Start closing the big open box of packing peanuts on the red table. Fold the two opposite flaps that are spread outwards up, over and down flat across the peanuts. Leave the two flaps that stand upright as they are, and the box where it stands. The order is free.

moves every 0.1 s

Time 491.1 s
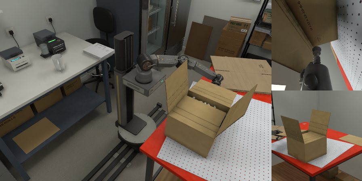C540 R658750539454501411511599495040e602720605

R500491502498500500500
R502480503497501501500
R502473504498502501500
R502468502498502499500
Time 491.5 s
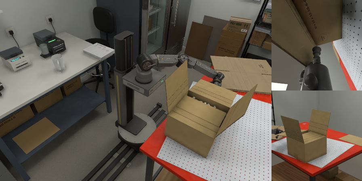C540 R659743540452498412510599492040e602717606

R501463500499503499500
R500458497500504498500
R496454492501504497500
R492452487503505497500
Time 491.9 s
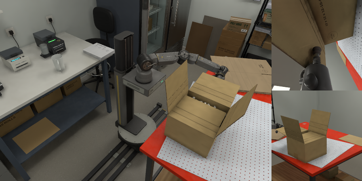C540 R658725538448499415513599491040e602707606

R489452482505506496500
R486453477506506496500
R482456473506506495500
R479461469507506495500
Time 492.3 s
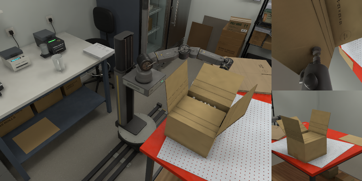C540 R652704529441510420519598498040e601693601

R476467465508506495500
R474471462508506494500
R472478460508506494500e492478480
R470485458508505493500e493480480
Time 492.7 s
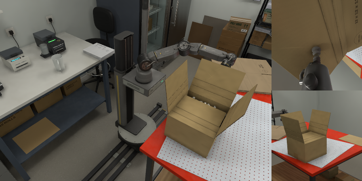C540 R641691512435525428528596508040e598681593

R469492457508505493500e492482478
R468498456509505493500
R469507456509504493500
R470514458509503493500
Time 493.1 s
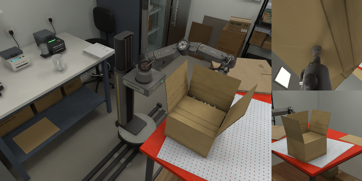C540 R627690493434541438539590518040e594674582

R471521461509503492500
R473528463509503491500
R476535467509503491500
R480539471510502491500
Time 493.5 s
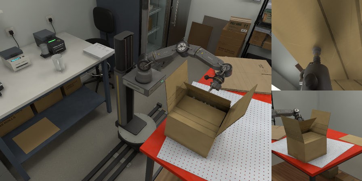C540 R615703477437557448551581528040e591672570

R484541478510502491500
R488540483509502491500
R492536489507501492500
R495531493506501494500
